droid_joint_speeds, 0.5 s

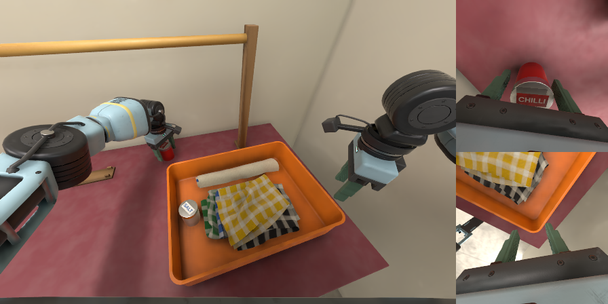R joints 126 63 -86 127 102 -97 5, 392 -267 1009, -1 1 -100, 87 -49 -1, 50. L joints 113 17 -112 33 -72 76 81, 682 278 832, -2 0 -100, -92 39 2, 78. Torso joints 409. Base. Head 0 45. Camera 194 0 1317, 71 0 -70, 0 -100 0

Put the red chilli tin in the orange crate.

[0.00, 0.00, 0.00, 0.00, 0.00, 0.00, 0.00, 0.55, 0.00, 0.00, 0.00, 0.00, 0.00, 0.00, 0.00, 0.40, 0.000, 0.000, 0.000, 0.000, 0.00, 0.00]
